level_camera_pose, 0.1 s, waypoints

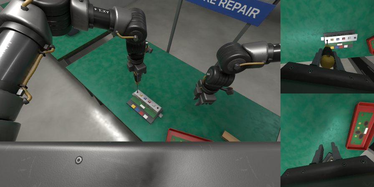R 299 563 280, 0 100 0, 0 0 -100, 26. L -18 514 402, 0 100 0, 48 0 -88, 32. Base. Head 0 60. Camera 1526, 0 87 50, 100 0 0
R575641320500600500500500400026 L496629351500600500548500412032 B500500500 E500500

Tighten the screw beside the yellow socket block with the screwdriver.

R575641320500600500499500400026 L496629350500600500585500447000 E503499
